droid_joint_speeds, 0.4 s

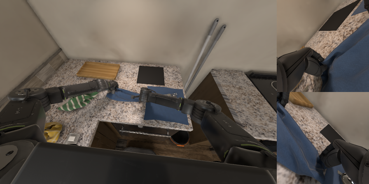R joints 53 16 -88 86 13 -70 82, 533 14 925, 8 0 -100, 100 3 8, 0, tips 12 45 99, 15 47 104, 3 43 103, -10 43 102, -23 44 92. L joints 60 51 -93 88 35 -30 52, 571 240 926, 8 -2 -100, -96 27 -8, 0, tips 15 -39 101, 18 -49 105, 3 -44 103, -10 -43 103, -23 -44 92. Torso joints 881. Base. Head 6 54. Camera 124 8 1541, 58 6 -81, 10 -100 0

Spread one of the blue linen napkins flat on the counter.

[0.01, 0.01, 0.01, 0.02, 0.00, -0.01, 0.00, 1.00, -0.008, -0.062, 0.043, 0.001, 0.037, 0.022, -0.002, 0.008, 0.011, 0.000, -0.013, 0.000, 0.000, -0.014, 0.000, 0.01, 0.01, 0.01, 0.02, -0.01, -0.01, 0.01, 1.00, 0.000, 0.000, 0.000, 0.000, 0.002, 0.000, 0.001, 0.002, 0.002, 0.000, 0.000, 0.000, 0.000, 0.000, 0.000, 0.000, 0.000, 0.000, 0.000, 0.00, 0.00]
